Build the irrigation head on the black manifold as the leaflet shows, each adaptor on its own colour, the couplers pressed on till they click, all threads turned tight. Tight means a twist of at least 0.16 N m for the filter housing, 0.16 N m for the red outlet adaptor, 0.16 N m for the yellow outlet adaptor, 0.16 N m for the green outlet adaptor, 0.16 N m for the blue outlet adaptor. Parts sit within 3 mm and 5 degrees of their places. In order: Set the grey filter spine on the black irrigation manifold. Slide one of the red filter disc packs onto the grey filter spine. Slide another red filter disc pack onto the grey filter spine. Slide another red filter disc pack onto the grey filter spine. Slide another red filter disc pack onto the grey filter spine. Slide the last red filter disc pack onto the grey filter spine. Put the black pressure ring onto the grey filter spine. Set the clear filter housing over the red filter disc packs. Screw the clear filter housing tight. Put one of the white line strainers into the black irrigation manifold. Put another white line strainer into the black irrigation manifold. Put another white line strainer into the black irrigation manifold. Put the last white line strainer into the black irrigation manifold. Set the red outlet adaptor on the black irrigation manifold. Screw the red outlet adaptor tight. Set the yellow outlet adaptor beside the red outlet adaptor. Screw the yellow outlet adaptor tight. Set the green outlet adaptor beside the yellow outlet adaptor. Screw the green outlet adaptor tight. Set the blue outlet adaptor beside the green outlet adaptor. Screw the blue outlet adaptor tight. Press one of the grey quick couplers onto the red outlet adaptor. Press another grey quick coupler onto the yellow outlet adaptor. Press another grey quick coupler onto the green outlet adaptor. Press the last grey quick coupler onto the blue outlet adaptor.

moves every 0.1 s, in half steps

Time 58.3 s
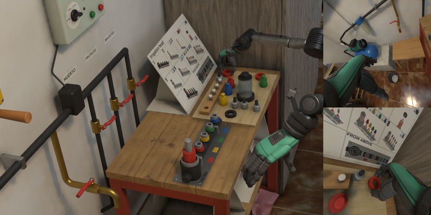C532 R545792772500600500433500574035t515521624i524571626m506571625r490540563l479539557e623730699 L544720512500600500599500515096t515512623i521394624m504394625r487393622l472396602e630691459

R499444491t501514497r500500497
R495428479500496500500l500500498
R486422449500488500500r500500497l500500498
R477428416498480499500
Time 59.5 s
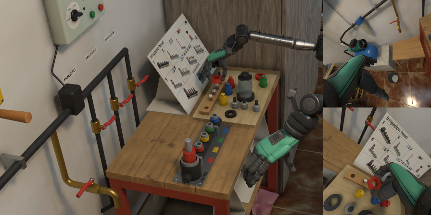C532 R528768718500600501410500544035t515521624i524571626m506571625r490541557l478541552e632735697 L544720512500600500599500515096t515512623i521394624m504394625r487393622l472396602e630690459

R461480374500476500500
R461480374499474502500
R463480375497474501500
R462480377498474499500
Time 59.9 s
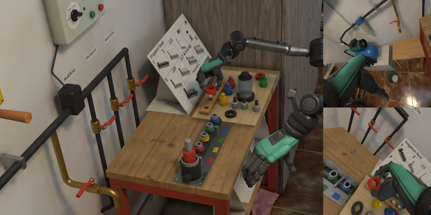C532 R519764689500600500403500526035t515521624i524571626m506571625r490542556l478542551e625737693 L544720512500600500599500515096t515512623i521394624m504394625r487393622l472396602e630690459

R461480376500474500500
R461480376500474500500
R463480375500476500500
R464480377500476500500
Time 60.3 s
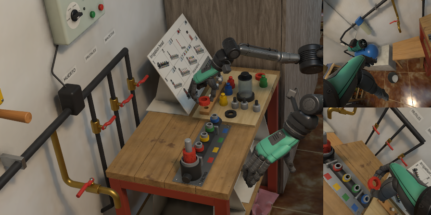C532 R511760664500600501400500508035t515521624i524571626m506571625r490542556l478542551e613738685 L544720512500600500599500515096t515512623i521394624m504394625r487393622l472396602e630690459

R462480377499476502500
R462480377499476502500
R462480377500476500500
R462480377500474500500
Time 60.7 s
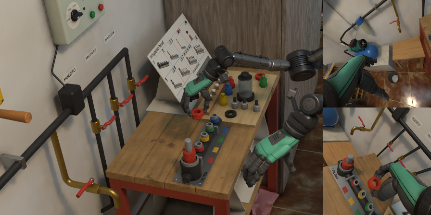C532 R503756638501600501400501490035t515521624i524571626m506571625r490542556l478542551e600738674 L544720512500600500599500515096t515512623i521394624m504394625r487393622l472396602e630691459

R462482377499474502500
R465484382499476502500
R470490398499480502500
R475500419499484502500
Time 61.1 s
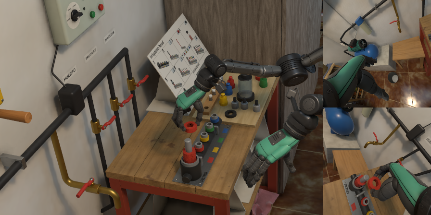C532 R496753615500600501403500474035t515521624i524571626m506571625r490542556l478542551e590733661 L544721512500600500599500515096t515512623i521394624m504394625r487393622l472396602e630690459

R484512450497490501500
R491520476
R498516493
R501506498500500500500
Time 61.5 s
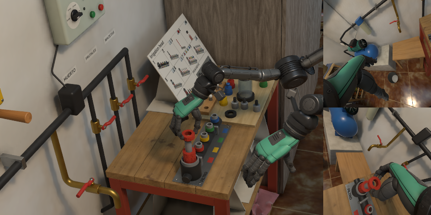C532 R494757610500600500404500471035t515521624i524571626m506571625r490542556l478542551e588733656 L544721512500600500599500515096t515512623i521394624m504394625r487393622l472396602e630690459

hold
hold
R498504499
R496510499
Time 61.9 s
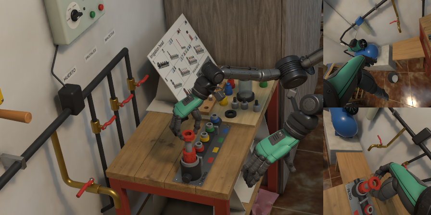C532 R494757610500600500404500471035t515521624i524571626m506571625r490542556l478542551e588733656 L544720512500600500599500515096t515512623i521394624m504394625r487393622l472396602e630690459

R496514499
R498516499
R500520500
R500526500
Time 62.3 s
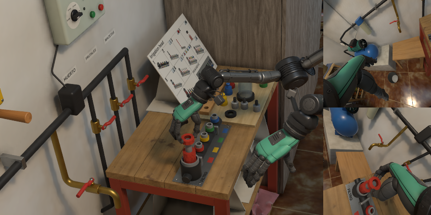C532 R494761610500600500404500471035t515521624i524571626m506571625r490542556l478542551e588734655 L544720512500600500599500515096t515512623i521394624m504394625r487393622l472396602e630690459

R499534502
R500538500
R500532500
R500522500
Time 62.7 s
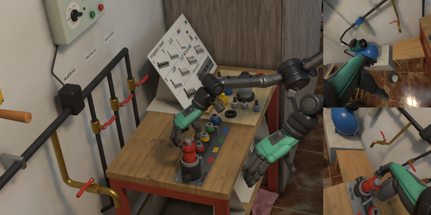C532 R494768610500600500404500471035t515521624i524571626m506571625r490542556l478542551e590736655 L544720512500600500599500515096t515512623i521394624m504394625r487393622l472396602e630690459

R500516500
R502512501
R500506500
hold
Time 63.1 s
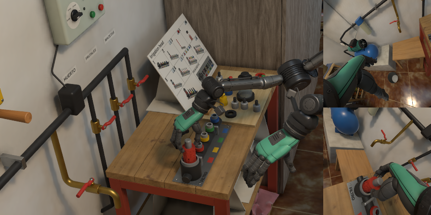C532 R494770610500600500404500471035t515521624i524571626m506571625r490542556l478542551e590736655 L544720512500600500599500515096t515512623i521394624m504394625r487393622l472396602e630690459

hold
hold
Rt501508499i499495499m500497499
R502498501t501500500i500499500m500499500
Rt500499500i500501500m500501500
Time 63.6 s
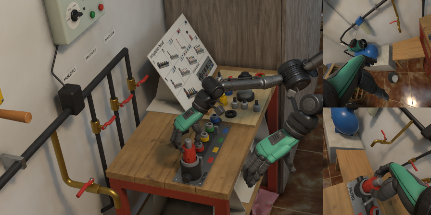C532 R494770610500600500404500471037t515519624i524571626m506571625r490542556l478542551e590736655 L544720512500600500599500515096t515512623i521394624m504394625r487393622l472396602e630690459

R500496500t500499500i500502500m500502500
R500482500t500499500i500503500m500503500
R502466501t500498500i500503500m500503500
R504442506t500493500i500509500m500508500r500500503l501498502
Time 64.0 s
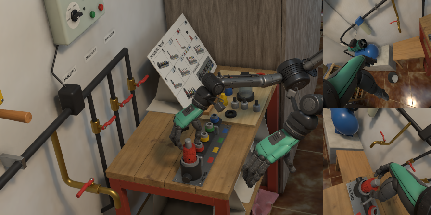C532 R494766610500600500404500471042t515517624i524575626m506574625r490542556l478542551e590736655 L544720512500600500599500515096t515512623i521394624m504394625r487393622l472396602e630690459

R509426516500502500500t500494500r500499504l500499503
R525420545500510500500t500496500i500505499r501497505l501498506
R545432573500518500500r500499506l500500504e520500558
R559460599501524498500l500500502
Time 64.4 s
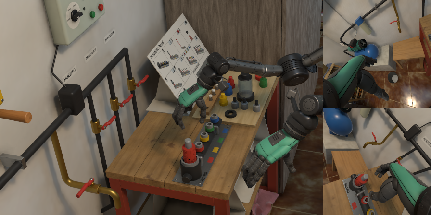C532 R498752618499600500403499478053t515512624i524581625m506581625r490540562l479540556e591734662 L543721512500600500599500515096t515512623i521394624m504394625r487393622l472396602e630690459

R565488612499526497500r500501503l500500502
R567506617499528497500r500500502
R568510615501528498500
R568510615501528498500r500500501l500500501
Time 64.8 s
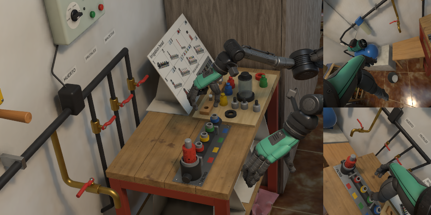C532 R512750641499600500400499497054t515512624i524581625m506581625r490540565l478540558e604739677 L544720512500600500599500515096t515512623i521394624m504394625r487393622l472396602e630690459

R568510615499528497500
R567510617499528497500
R565510616501528498500
R565510616501526498500l501499501
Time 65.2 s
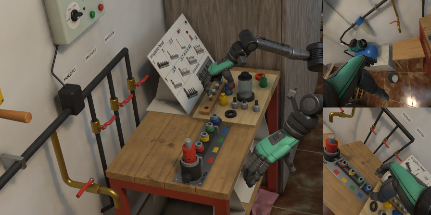C532 R527752668499600500402499519054t515512624i524581625m506581625r490540566l478540559e621739689 L544720512500600500599500515096t515512623i521394624m504394625r487393622l472396602e630690459

R568510615501526498500
R567510617501528498500
R567510617501528498500
R565510616501528498500
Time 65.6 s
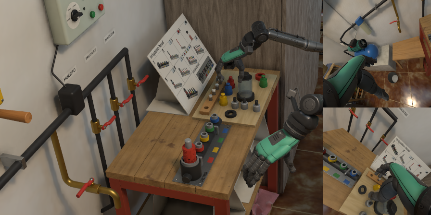C532 R541754691499600500407499537054t515512624i524581625m506581625r490540566l479539560e639738696 L544720512500600500599500515096t515512623i521394624m504394625r487393622l472396602e630690459

R567510617501528498500
R567510617501528498500
R567510617501528498500
R567512619501528498500
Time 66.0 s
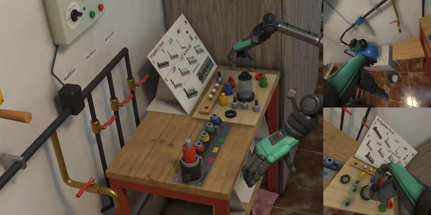C532 R555755715500600500416500554054t515512624i524581625m506581625r490540566l479539560e652739694 L544720512500600500599500515096t515512623i521394624m504394625r487393622l472396602e630690459

R567512619501528498500
R569510619500530500500
R569510617500530500500
R568514615501528498500
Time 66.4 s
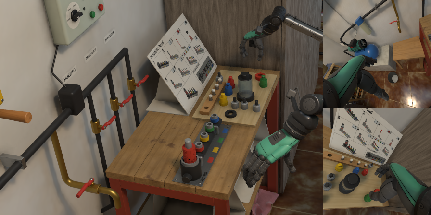C532 R569757738499600499429500570054t515512624i524581625m506581625r490540566l479539560e659740692 L544720512500600500599500515096t515512623i521394624m504394625r487393622l472396602e630690459

R565522612501528498500
R558548601501528498500
R547574584502526501500
R530586553502518501500
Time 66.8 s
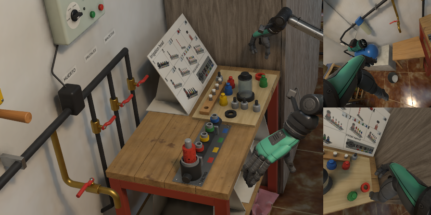C532 R579766756500600499441500581054t515512624i524581625m506581625r490540566l479539560e660741691 L544720512500600500599500515096t515512623i521394624m504394625r487393622l472396602e630690459

R515582524503510499500
R504564506
R500544500
R500522500
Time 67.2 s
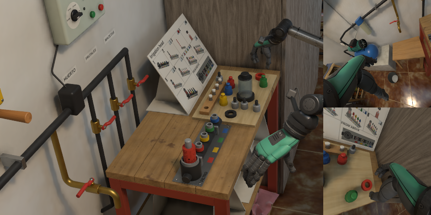C532 R581780759500600500445500583054t515512624i524581625m506581625r490540566l479539560e660744688 L544720512500600500599500515096t515512623i521394624m504394625r487393622l472396602e630690459

hold
hold
hold
R496518499
R494538498
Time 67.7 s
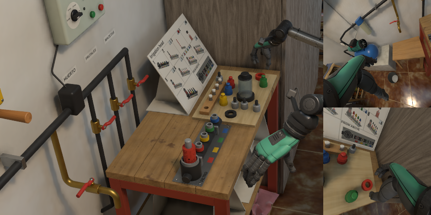C532 R581781759500600500445500583054t515512624i524581625m506581625r490540566l479539560e660744687 L544720512500600500599500515096t515512623i521394624m504394625r487393622l472396602e630690459

R496552499
R498554499
R500544500
R500528500
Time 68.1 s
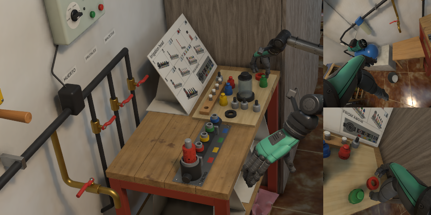C532 R580791759500600500444500583054t515512624i524581625m506581625r490540566l479539560e659746685 L544720512500600500599500515096t515512623i521394624m504394625r487393622l472396602e630690459

R500514500
Re503498503
hold
hold
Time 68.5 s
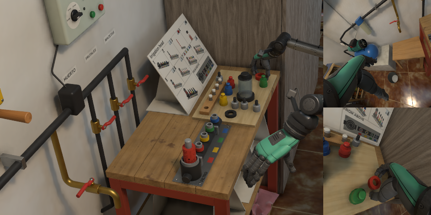C532 R580793759500600500444500583054t515512624i524581625m506581625r490540566l479539560e659746685 L544721512500600500599500515096t515512623i521394624m504394625r487393622l472396602e630691459

Rt500503500i499497500m500497500
R500500500t500509500i499491500m500492500
Rt500512500i500488500m500488500
Rt500511500i500489500m500489500
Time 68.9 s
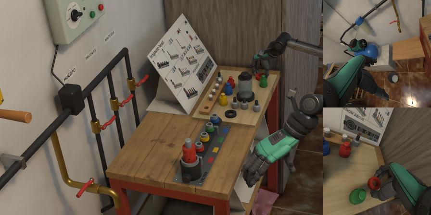C532 R580793759500600500444500583037t515520625i524572625m506572625r490540566l479539560e659746685 L544720512500600500599500515096t515512623i521394624m504394625r487393622l472396602e630691459

Rt501502500i500499500m500499500
Rt501507499i499499500m500500499r500500498l500500498
Rt502513497i499497499m500497498r500500497
R500498500t501513497i499494499m500495498l501500497
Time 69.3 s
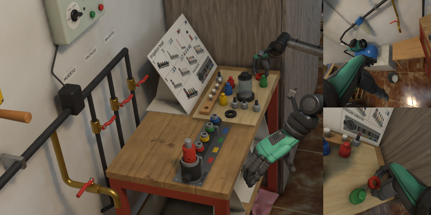C532 R580793759500600500444500583035t515522624i524573626m506572625r490540564l479539558e659746685 L544720512500600500599500515096t515512623i521394624m504394625r487393622l472396602e630691459

R500486500t501514497i499491498m500492498r500500497l501501497
R502468501i499490498r500500497
R502442501r500500497l501500498
R501422498r500500497l500500498
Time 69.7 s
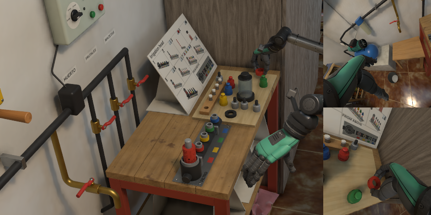C532 R580785759500600501445500583034t515522624i524572625m506571625r490540561l479540555e660745686 L544720512500600500599500515096t515512623i521394624m504394625r487393622l472396602e630691459

R495398490498496499500
R488386479498492499500r500501497l500500498
R474394453500484500500
R459416424500478500500t500514497l500501498
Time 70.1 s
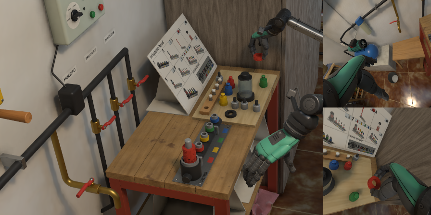C532 R577766754500600500440499580034t515522624i524572625m506571625r490541558l479540553e660741690 L544720512500600500599500515096t515512623i521394624m504394625r487393622l472396602e630691459

R444448400500472500500e494492511
R437474389498472499500r499501499
R434490386498472499500
R434492386498472499500
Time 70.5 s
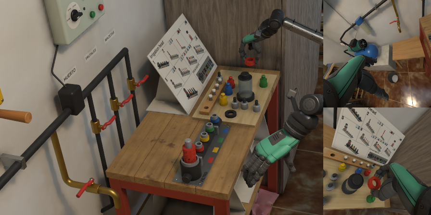C532 R563759730500600501424500565034t514522624i524572625m506571625r490542557l478541551e658741692 L544720512500600500599500515096t515512623i521394624m504394625r487393622l472396602e630691459

R435492384500472500500t501514497r500501499l500501499
R435492384499472502500
R434492386497472501500
R434492386498472499500
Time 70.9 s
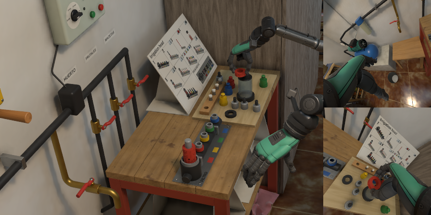C532 R550757706500600500413500549034t514522624i524572625m506571625r490542556l478542551e651741693 L544720512500600500599500515096t515512623i521394624m504394625r487393622l472396602e630691459

R434492386500472500500
R434492386499472502500
R434492386499472502500
R434492386497472501500
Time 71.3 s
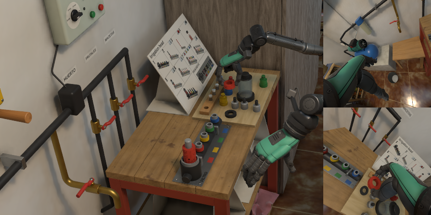C532 R536756683500600501405500531034t514522624i524572625m506571625r490542556l478542551e637739694 L544720512500600500599500515096t515512623i521394624m504394625r487393622l472396602e630691459

R434492386497472501500
R434490386499472502500
R434490386499472502500
R433492383499472502500
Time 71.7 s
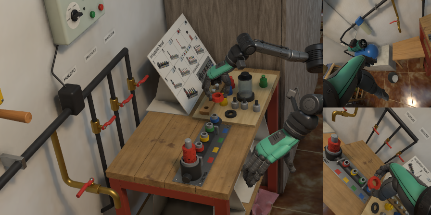C532 R525755663500600501401500514034t514522624i524572625m506571625r490542556l478542551e620740688 L544720512500600500599500515096t515512623i521394624m504394625r487393622l472396602e630691459

R433492383499472502500
R433490383499472502500
R434490386499472502500
R434492386499472502500
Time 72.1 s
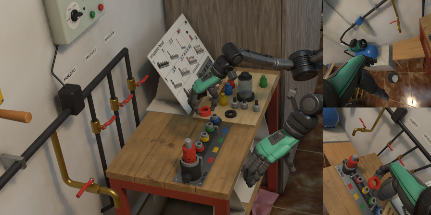C532 R509753636501600500400501492034t514522624i524572625m506571625r490542556l478542551e603739676 L544720512500600500599500515096t515512623i521394624m504394625r487393622l472396602e630691459

R434492386499472502500
R435494388499474502500
R445500402499478502500
R455508423499482502500
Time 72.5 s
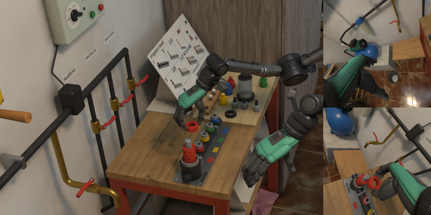C532 R497753615501600500403501475034t514522624i524572625m506571625r490542556l478542551e590734661 L544721512500600500599500515096t515512623i521394624m504394625r487393622l472396602e630691459

R472518452499488502500
R485522476
R494516492499498502500
R499506497t502514497r500501500
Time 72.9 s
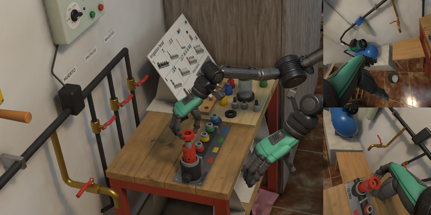C532 R494756611500600500404501471034t514522624i524572625m506571625r490542556l478542551e587732656 L544720512500600500599500515096t515512623i521394624m504394625r487393622l472396602e630691459

hold
R500500500499500502500
hold
hold
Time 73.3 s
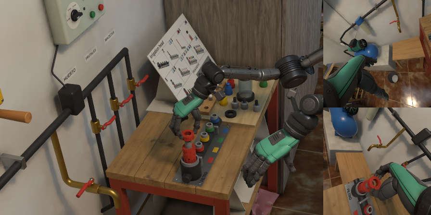C532 R494757610500600500404500471034t515522624i524572625m506571625r490543556l478542551e588733657 L544720512500600500599500515096t515512623i521394624m504394625r487393622l472396602e630691459

R498504499
R498510499
R498514499
R500516500
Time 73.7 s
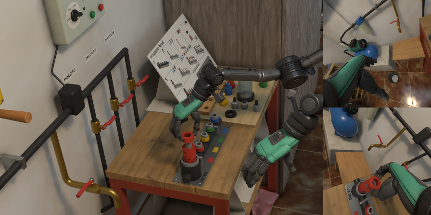C532 R494759610500600500404500471034t515522624i524572625m506571625r490543556l478542551e588733656 L544720512500600500599500515096t515512623i521394624m504394625r487393622l472396602e630691459

R500522500
R500526500
R500524500
R500520500
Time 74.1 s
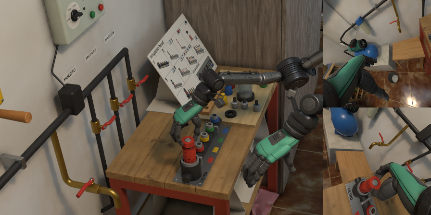C532 R494764610500600500404500471034t515522624i524572625m506571625r490543556l478542551e589735656 L544720512500600500599500515096t515512623i521394624m504394625r487393622l472396602e630691459

R500516500
R500514500
hold
hold
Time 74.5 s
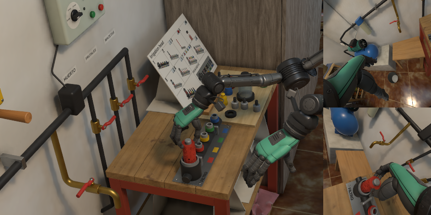C532 R494766610500600500404500471034t515522624i524572625m506571625r490543556l478542551e590735656 L544720512500600500599500515096t515512623i521394624m504394625r487393622l472396602e630691459

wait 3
Rt500507499i500496499m500497499
R500498500t499500500i500499500m500499500
Rt500499500i500501500m500501500
R500496500t500499500i500502500m500502500
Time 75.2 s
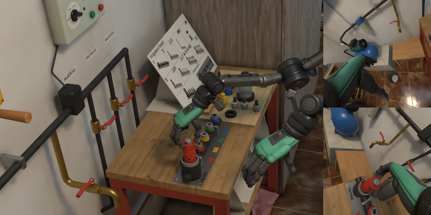C532 R494766610500600500404500471037t514520625i524572625m506571625r490543556l478542551e590735656 L544720512500600500599500515096t515512623i521394624m504394625r487393622l472396602e630691459

R500484500t501499500i500503500m500503500
R501468503t500498500i500503500m500503500
R506446508t500492500i500508500m500508500r500498503l500499503
R514436522m500508500r500497504
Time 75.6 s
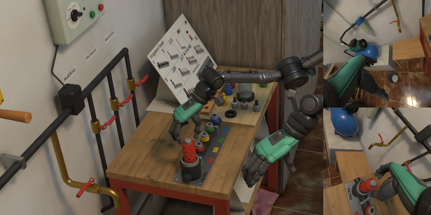C532 R494760611499600500404499471044t515517625i524577625m506576625r490543557l478541551e589734657 L544721512500600500599500515096t515512623i521394624m504394625r487393622l472396602e630691459

R532446554500496500500r500498507l501498506
R548468587501490498500l501499503
R558496607501486498500r500500504
R559516610501482498500r500500502l500500502
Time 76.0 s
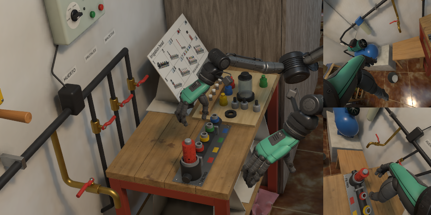C532 R501752623499600500406499467055t515512624i524582625m506582625r490541563l479540556e595735669 L544721512500600500599500515096t515512623i521394624m504394625r487393622l472396602e630691459

R560530608501486498500r500500502
R560530608r500500502
R560530608498504499500l500500502
R559530610498516499500
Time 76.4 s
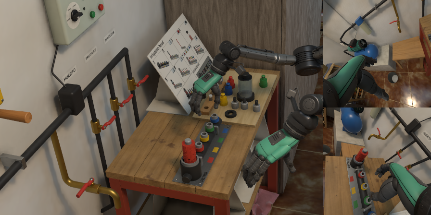C532 R515758648499600500408499461056t515511624i524582625m506582625r490540566l478539558e611738684 L544721512500600500599500515096t515512623i521394624m504394625r487393622l472396602e630691459

R559532610499532497500
R560530608501546498500
R559530605501556498500
R559530605499562497500
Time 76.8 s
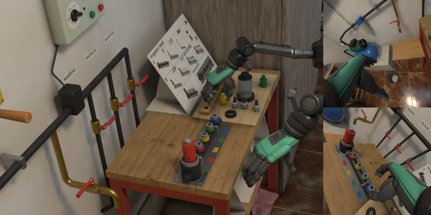C532 R526763667499600500401499484056t515511624i524582625m506582625r490540566l478539559e629739693 L544720512500600500599500515096t515512623i521394624m504394625r487393622l472396602e630691459

R557536605499564497500
R552542599501562498500
R541550578501546498500
R528554552501530498500
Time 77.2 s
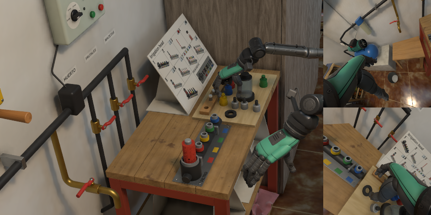C532 R538772689499600500405500530056t515511624i524582625m506582625r490540566l478539559e643740694 L544720512500600500599500515096t515512623i521394624m504394625r487393622l472396602e630691459

R514550526
R505538510
R501522503
R500508500500502500500
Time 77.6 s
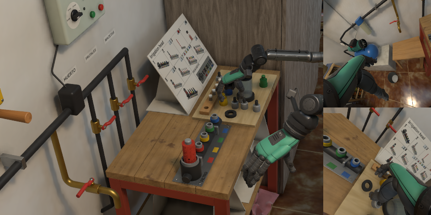C532 R540780693500600500407500536056t515511624i524582625m506582625r490540566l478539559e646742692 L544720512500600500599500515096t515512623i521394624m504394625r487393622l472396602e630691459

hold
hold
R498520499
R497542501
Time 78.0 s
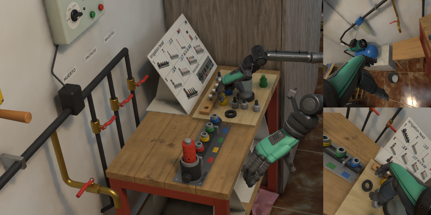C532 R540780693500600500407500536056t515511624i524582625m506582625r490540566l478539559e646743691 L544720512500600500599500515096t515512623i521394624m504394625r487393622l472396602e630691459

R497558501
R499560502
R500548500
R500530500
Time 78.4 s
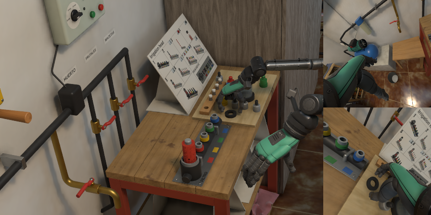C532 R540792693501600500407501536056t515511624i524582625m506582625r490540566l478539559e647745689 L544720512500600500599500515096t515512623i521394624m504394625r487393622l472396602e630691459

R500514500
hold
R500500500
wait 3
R500500500t500506500i500494500m500495500
